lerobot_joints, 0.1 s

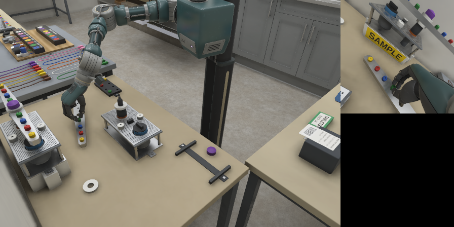R joints 88 19 -102 85 54 -58 67, 632 56 843, -1 0 -100, 98 22 -1, 5, tips 15 38 124, 24 59 125, 7 57 125, -10 41 60, -22 41 54. Torso joints 631. Base. Camera 666 937 1458, -36 -71 -60, -89 46 -1
{"j1.pos": 87.7, "j2.pos": 18.9, "j3.pos": -102.3, "j4.pos": 84.8, "j5.pos": 54.4, "j6.pos": -58.3, "j7.pos": 67.2, "grip.pos": 5, "thumb_x.pos": 15.2, "thumb_y.pos": 37.9, "thumb_z.pos": 124.0, "index_x.pos": 23.7, "index_y.pos": 59.0, "index_z.pos": 124.9, "middle_x.pos": 6.6, "middle_y.pos": 56.7, "middle_z.pos": 125.2, "ring_x.pos": -9.7, "ring_y.pos": 41.1, "ring_z.pos": 59.7, "little_x.pos": -21.6, "little_y.pos": 40.8, "little_z.pos": 53.9, "t1.pos": 630.8, "forward.pos": 0.0, "left.pos": 0.0, "turn_left.pos": 0.0}

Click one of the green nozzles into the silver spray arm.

{"j1.pos": 85.6, "j2.pos": 22.6, "j3.pos": -102.1, "j4.pos": 90.7, "j5.pos": 44.0, "j6.pos": -55.5, "j7.pos": 75.1, "grip.pos": 0, "thumb_x.pos": 15.0, "thumb_y.pos": 42.5, "thumb_z.pos": 122.6, "index_x.pos": 23.0, "index_y.pos": 57.8, "index_z.pos": 124.7, "middle_x.pos": 6.5, "middle_y.pos": 54.3, "middle_z.pos": 124.2, "ring_x.pos": -9.7, "ring_y.pos": 41.1, "ring_z.pos": 59.5, "little_x.pos": -21.1, "little_y.pos": 40.0, "little_z.pos": 54.7, "t1.pos": 630.7, "forward.pos": 0.0, "left.pos": 0.0, "turn_left.pos": 0.0}
